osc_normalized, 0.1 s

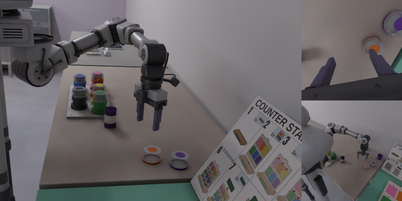R 570 -239 105, 0 0 -100, 30 -95 0, 72. Base. Camera 193 -1109 544, 37 86 -36, 93 -37 8

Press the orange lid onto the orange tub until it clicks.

[-0.002, -0.100, -0.064, -0.005, 0.001, -0.006, -0.31, 0.000, 0.000, 0.000]
